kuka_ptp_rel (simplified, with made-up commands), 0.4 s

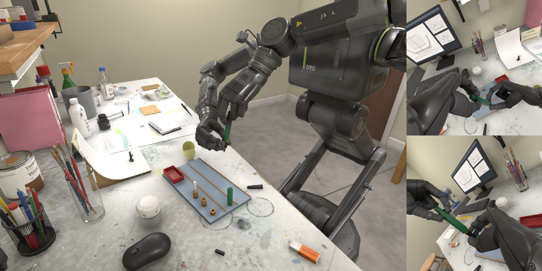R joints 53 44 -70 101 107 -6 33, 507 -8 141, -8 97 -22, 100 9 2, 6, tips 15 35 125, 23 57 125, 6 56 125, -10 43 56, -22 42 51. L joints 125 25 -116 107 77 -55 95, 507 19 232, -4 -23 -97, -100 -3 4, 9, tips 15 -35 124, 24 -59 126, 7 -60 125, -10 -42 58, -22 -41 53. Torso joints 248. Base. Camera 898 478 511, -48 -73 -48, -82 57 -4

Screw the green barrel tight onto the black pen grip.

R: PTP_REL {A1 -0.20, A2 -0.07, A3 0.19, A4 -0.08, A5 0.02, A6 -0.10, A7 -0.15}
R: GRIP(0.0)
L: PTP_REL {A1 -5.32, A2 7.72, A3 1.86, A4 -3.57, A5 17.26, A6 18.49, A7 -52.69}
L: GRIP(0.0)
